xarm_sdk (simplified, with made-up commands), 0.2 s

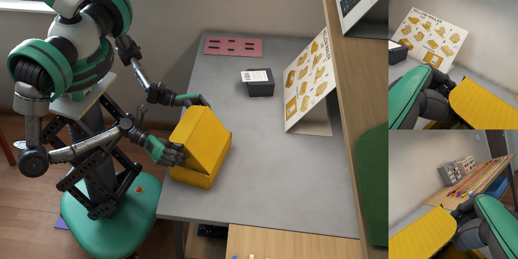R 457 -101 939, 80 42 -42, 53 -82 20, 6, tips 18 41 123, 22 66 128, 3 56 128, -12 56 120, -28 49 109. L 461 105 941, 81 -41 -42, -54 -81 -22, 4, tips 18 -41 122, 21 -65 128, 3 -55 127, -12 -55 120, -27 -49 109. Base. Camera 868 -988 2000, -28 66 -70, 93 38 -1
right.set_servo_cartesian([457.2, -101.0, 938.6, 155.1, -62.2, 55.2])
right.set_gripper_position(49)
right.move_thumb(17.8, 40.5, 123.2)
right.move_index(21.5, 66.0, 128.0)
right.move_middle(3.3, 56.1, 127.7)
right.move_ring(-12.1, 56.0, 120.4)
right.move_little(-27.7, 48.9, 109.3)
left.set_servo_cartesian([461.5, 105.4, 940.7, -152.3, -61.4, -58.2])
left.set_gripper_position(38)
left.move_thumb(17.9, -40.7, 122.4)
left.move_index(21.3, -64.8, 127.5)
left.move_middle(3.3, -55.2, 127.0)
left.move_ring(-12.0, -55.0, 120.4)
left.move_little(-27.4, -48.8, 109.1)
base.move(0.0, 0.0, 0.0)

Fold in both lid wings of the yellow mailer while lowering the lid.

right.set_servo_cartesian([450.6, -102.6, 917.7, 152.2, -61.1, 65.1])
right.set_gripper_position(0)
right.move_thumb(16.9, 51.0, 119.1)
right.move_index(20.2, 45.4, 121.9)
right.move_middle(4.1, 48.5, 124.1)
right.move_ring(-12.1, 56.9, 121.4)
right.move_little(-27.7, 49.0, 109.4)
left.set_servo_cartesian([455.1, 105.6, 921.2, -150.8, -60.2, -66.1])
left.set_gripper_position(0)
left.move_thumb(16.7, -49.3, 119.0)
left.move_index(20.3, -46.7, 122.6)
left.move_middle(4.0, -48.1, 124.3)
left.move_ring(-12.0, -55.1, 120.4)
left.move_little(-27.6, -49.2, 109.3)
base.move(0.0, -0.1, 0.0)
